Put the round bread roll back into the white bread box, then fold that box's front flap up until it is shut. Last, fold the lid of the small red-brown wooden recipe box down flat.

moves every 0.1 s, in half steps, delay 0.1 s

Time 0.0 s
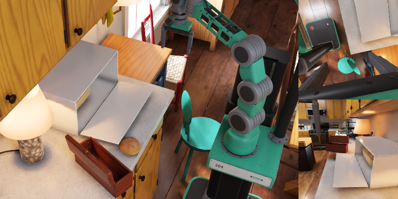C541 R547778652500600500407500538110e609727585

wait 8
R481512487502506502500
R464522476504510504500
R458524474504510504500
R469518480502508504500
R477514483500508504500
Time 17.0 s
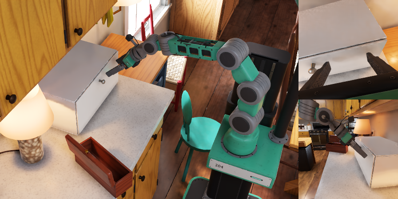C541 R474809655434571526537500593099e595736590

R500498500
hold
hold
R521492489
R540486473500496500495
R549476441500490500500
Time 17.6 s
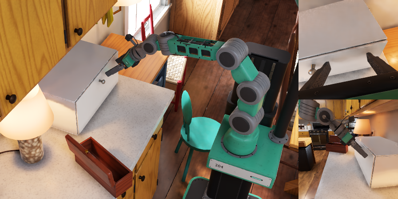C541 R476808654434571526537500593099e599734587

R539474411500482500488
R515474387500474502500
R494476376500468502482
R480476371498464502500
R476476371498464500493
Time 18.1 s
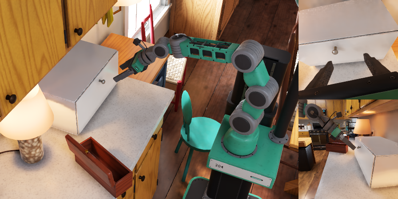C541 R482802631429569514520500598080e610731579

R480476373498464502500
R480476371498464502493
R480476371498464502500
R480476371498464502493
R480476373498464502500
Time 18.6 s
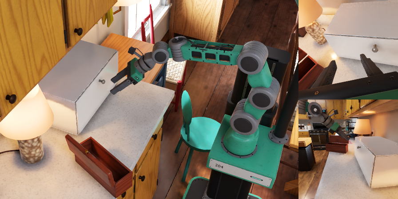C541 R477796600427568493492501600061e612730577

R480476375498466502494
R480476375498466502500
R482476373498464504493
R482476373498464504500
R482478375498466502493
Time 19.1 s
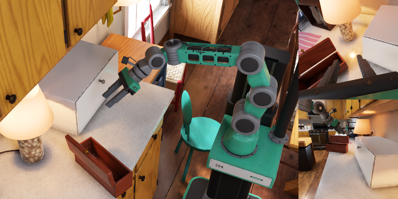C541 R473790570431567472464501593046e608730576

R482476375498466502500
R484476375498464504493
R484480377498464504500
R483486379498466504497
R477508391498472502500
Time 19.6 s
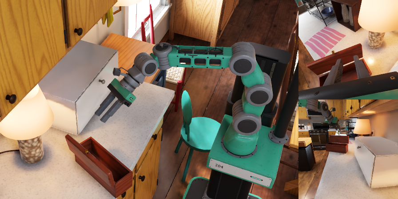C541 R469785537441565452437500577029e598732575

R477532411498480502500
R478548439498488502500
R482546465
R489532487
R496514496500500500500
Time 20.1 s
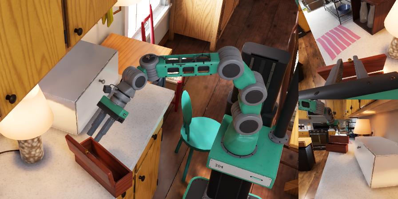C541 R464793523446564446430500571029e589735573

hold
hold
hold
R492514494
R485528487
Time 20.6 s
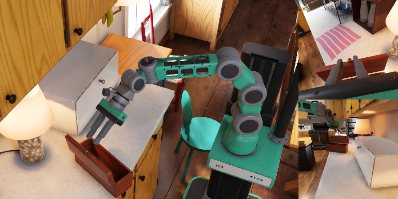C541 R464794523446564446429500571029e589735573

R477540479
R475536478
R477532479
R481524481
R489514487
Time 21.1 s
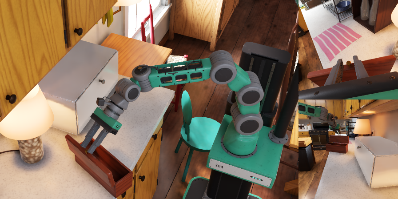C541 R459803518446565446429500571029e582739571

hold
hold
R500500502500500500497
R500500500
hold
hold
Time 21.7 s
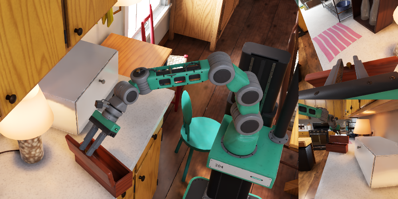C541 R458803517446565446429500571026e582739570

R500500500500500500497
hold
R500500500500500500497
hold
R500500500500500500497
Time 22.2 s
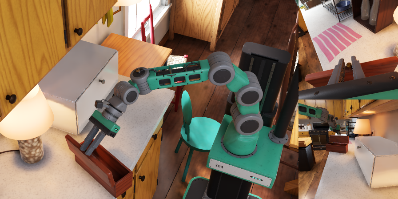C541 R458803517446565446429500571020e582739570

hold
R500500500500500500497
hold
R500498500500500500497
hold
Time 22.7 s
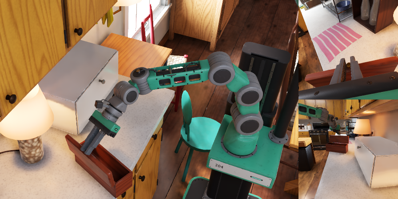C541 R458803517446565446429500571011e582739570

R500500500500500500497
hold
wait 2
R517496515494500504500
R532492532491500509500
R547494547489500513500
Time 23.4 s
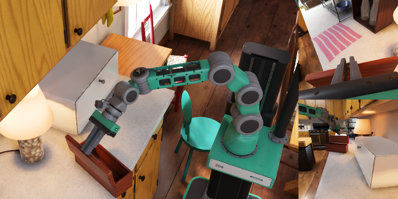C541 R459803518445562445429500571011e585738572

R549502549489500513500
R549510549489500513500
R551520549489500511500
R547528545489500511500
R545536543489500513500
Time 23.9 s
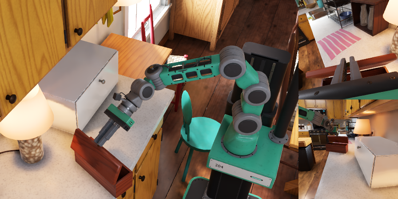C541 R472805531438548438429500571011e595735576

R540544540489500513500
R536550536487500513500
R530558530487500511500
R524562525487500511500
R519560519489500511500
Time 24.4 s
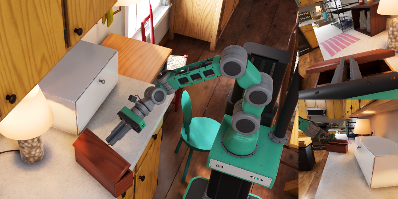C541 R480815539434535434430500571011e593740581

R513552513491500511500
R506538508494500506500
R504524504496500504500
R502512502
R502508500498500502500
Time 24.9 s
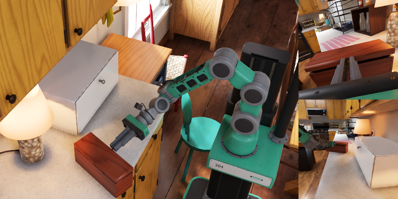C541 R483825542432527432430500571011e587745585

R500506500
R500504500e502512502
R500504500e502508500
R500504500e500506500
R500504500500500500500e498504500
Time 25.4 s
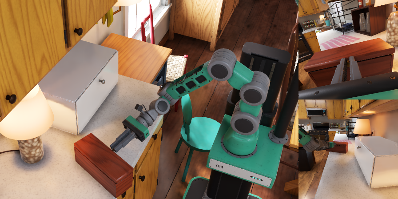C541 R483826542432526432429500571011e587747585

Re498500500
hold
hold
R500502500500500500517
hold
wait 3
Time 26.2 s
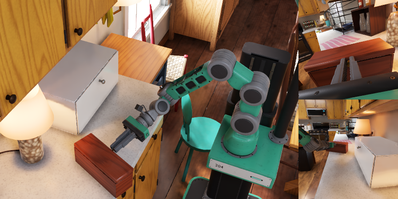C541 R483826542432526432429500571018e587747586

hold
hold
hold
R508496507500500500520
R523492521
R538482536500500500540
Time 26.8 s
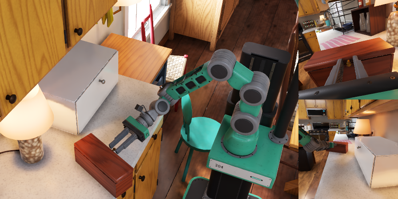C541 R484826543432526432429500571027e588746586

R547470547500500500540
R545452547500500500540
R541430542500498500540
R532424530500498500540
R523436521500498500540
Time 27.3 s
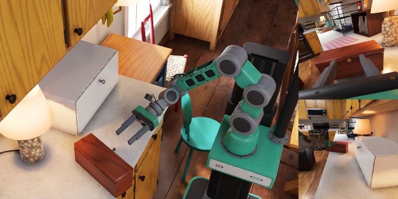C541 R494815553431526432430500571071e600740585

R513458511500500500535
R504480506
hold
hold
hold
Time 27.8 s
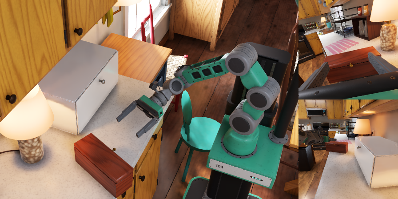C541 R496808555431526432430500571110e604738584

hold
hold
hold
hold
hold
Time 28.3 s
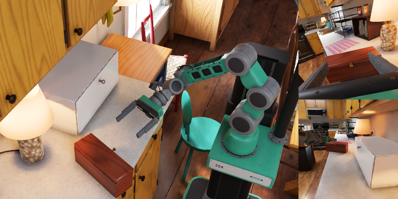C541 R496808555431526432430500571110e604738584

hold
hold
hold
hold
hold
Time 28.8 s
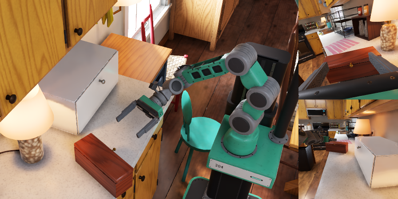C541 R496808555431526432430500571110e604738584

done
